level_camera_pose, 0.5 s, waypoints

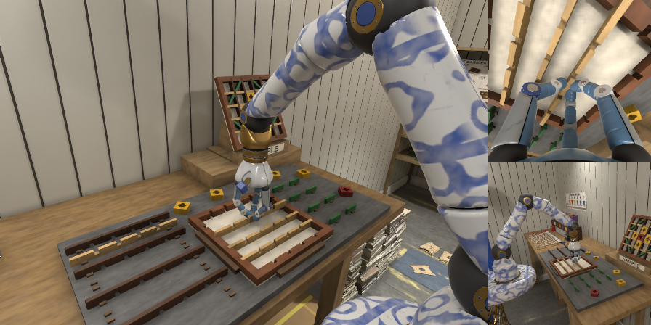R 39 398 605, 2 100 -3, -65 3 76, 2, tips 0 -13 146, 5 5 144, -5 5 145. Base. Camera 452, 2 39 92, 100 -4 0
R510600401502600497435503576002t500500500i500500500m500500500 B500500500

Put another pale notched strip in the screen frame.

R510602401502600497435503576002t500499500i501501500m499501500
